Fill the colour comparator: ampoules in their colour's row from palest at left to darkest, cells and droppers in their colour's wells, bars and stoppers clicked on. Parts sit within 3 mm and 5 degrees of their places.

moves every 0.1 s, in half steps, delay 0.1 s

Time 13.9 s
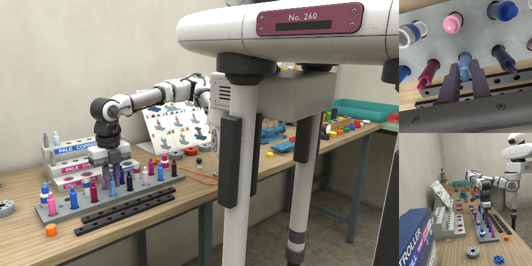C516 R438600449500600500578500563017e501535513

hold
hold
hold
R500470500
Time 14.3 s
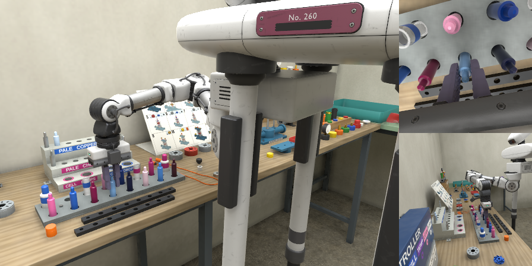C516 R438600449501600500578499563017e501534513

R499436501
R493406507
R486396517
R464406538
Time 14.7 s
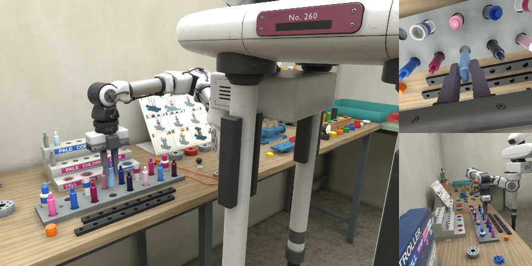C516 R436584450500600500578500563017e503528511

R444428558
R427458574
R419478583
R416490586
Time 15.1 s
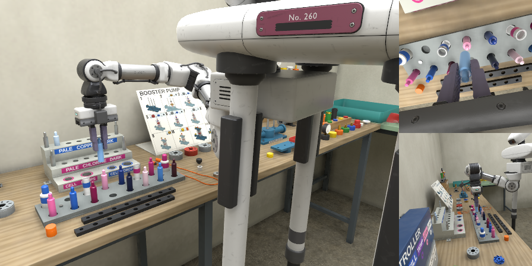C516 R423573464501600499578499563017e500526510

R416492586
R416492586
R415492587
R415494587
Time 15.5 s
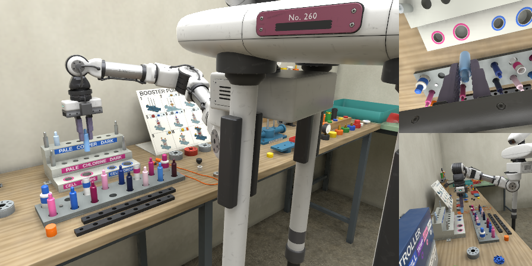C516 R407571481501600499578499563017e491528507

R415494587
R415494587
R417494584
R429502573
